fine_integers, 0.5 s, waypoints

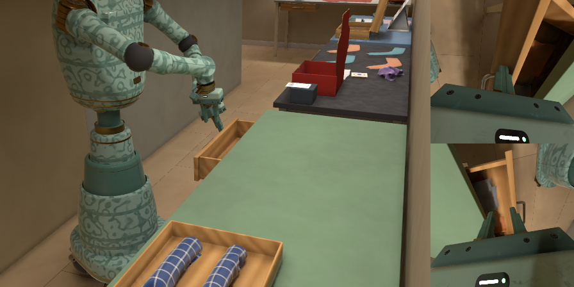R 475 -34 894, 9 16 -98, -100 -1 -9, 33. L 431 219 753, 46 -2 -89, 89 -2 46, 0. Base. Camera 1078 -1699 1512, -31 87 -38, 94 33 0
47499,-3362,89385,-21097,20830,745,3294,43139,21874,75344,19714,19271,4569,0,0,0,0

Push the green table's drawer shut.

47516,-3361,89354,-21139,20744,659,3294,48374,22056,75361,19712,19500,4502,0,0,3,0
